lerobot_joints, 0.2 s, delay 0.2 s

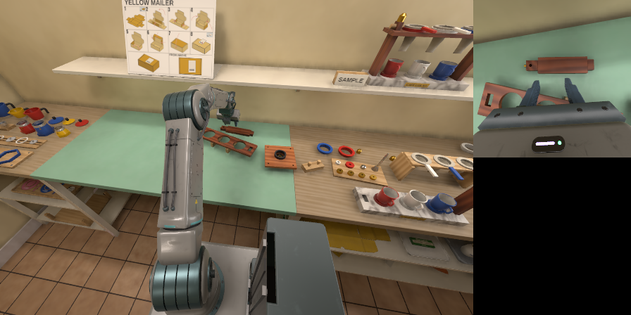R joints 80 49 -16 71 16 33 -3, 64 -739 962, -4 -48 -87, -99 10 -1, 50. Torso joints 520. Base. Head -83 46. Camera -67 70 1532, 8 -69 -72, -99 -12 0
{"j1.pos": 79.6, "j2.pos": 48.9, "j3.pos": -16.3, "j4.pos": 71.5, "j5.pos": 16.5, "j6.pos": 32.6, "j7.pos": -3.0, "grip.pos": 45, "t1.pos": 519.6, "forward.pos": 0.0, "left.pos": 0.0, "turn_left.pos": 0.0, "pan.pos": -83.0, "tilt.pos": 45.8}

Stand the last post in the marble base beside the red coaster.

{"j1.pos": 80.6, "j2.pos": 59.1, "j3.pos": -19.1, "j4.pos": 60.3, "j5.pos": 16.7, "j6.pos": 34.7, "j7.pos": 2.1, "grip.pos": 45, "t1.pos": 519.7, "forward.pos": 0.0, "left.pos": 0.0, "turn_left.pos": 0.0, "pan.pos": -83.0, "tilt.pos": 45.8}
